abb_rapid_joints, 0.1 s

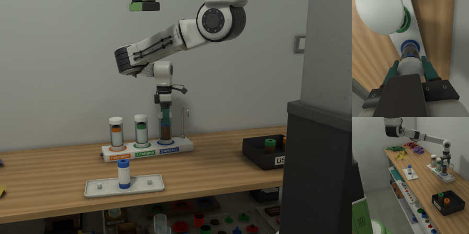R joints -32 70 97 71 -73 -77 -112, 861 -78 150, 0 0 -100, 94 -34 0, 58. Torso joints 589. Base. Camera -515 594 613, 85 -45 -28, -47 -88 -2
MoveAbsJ [-32.5,70.1,97.4,70.9,-73.2,-77.1,-111.8], vmax, fine, tool0;
g_MoveTo 58.0;
Set_torso [588.7];
Set_base [0.0,0.0,0.0];

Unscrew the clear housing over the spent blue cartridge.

MoveAbsJ [-32.5,70.1,97.4,70.7,-73.3,-77.1,-111.5], vmax, fine, tool0;
g_MoveTo 73.4;
Set_base [0.0,-0.1,0.0];
